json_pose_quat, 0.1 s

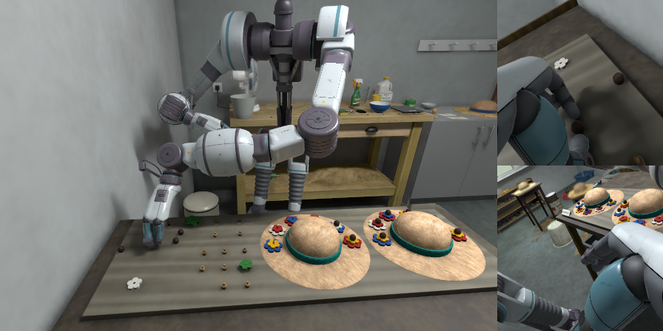R 222 -175 202, -69 37 -62, 51 86 -4, 119, tips 21 -14 152, 30 130 154, 6 130 155. L 695 -220 16, 8 -11 -99, -94 -35 -4, 13, tips 24 -35 133, 26 -82 135, 9 -54 93. Base. Camera 1189 247 541, -86 -30 -41, -32 95 -1
{"right": {"position": [0.222, -0.175, 0.202], "rotation": [0.425, -0.246, -0.866, -0.095], "gripper": 0.119, "thumb": [0.021, -0.014, 0.152], "index": [0.030, 0.130, 0.154], "middle": [0.006, 0.130, 0.155]}, "left": {"position": [0.695, -0.220, 0.016], "rotation": [0.023, 0.820, -0.569, 0.066], "gripper": 0.013, "thumb": [0.024, -0.035, 0.133], "index": [0.026, -0.082, 0.135], "middle": [0.009, -0.054, 0.093]}, "base": [0.000, 0.000, 0.000]}

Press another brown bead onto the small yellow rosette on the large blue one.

{"left": {"position": [0.695, -0.219, 0.015], "rotation": [0.022, 0.820, -0.568, 0.067], "gripper": 0.010, "thumb": [0.024, -0.038, 0.133], "index": [0.026, -0.079, 0.135], "middle": [0.009, -0.055, 0.092]}}
